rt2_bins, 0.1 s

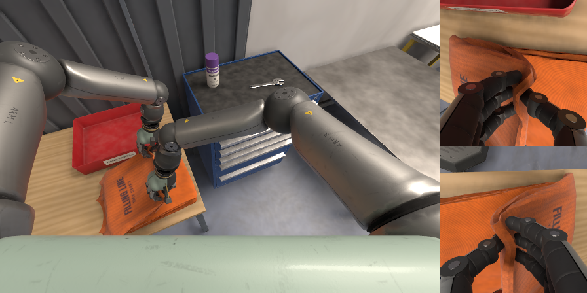R 342 234 973, -17 35 -92, -38 84 39, 6, tips 0 -18 145, 23 0 146, 0 6 147, -23 3 146. L 527 317 971, -16 35 -92, 38 -84 -39, 4, tips 0 15 144, 23 0 145, 0 -6 148, -23 0 145. Base. Head 0 57. Camera 126 3 1639, 54 0 -84, 0 -100 0

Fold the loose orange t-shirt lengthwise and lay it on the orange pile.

0 130 124 124 129 128 127 255 128 128 128 128 128 128 128 128 128 128 128 128 131 124 125 129 128 128 254 128 128 128 128 128 128 128 128 128 128 128 128 128 128 128 128 128
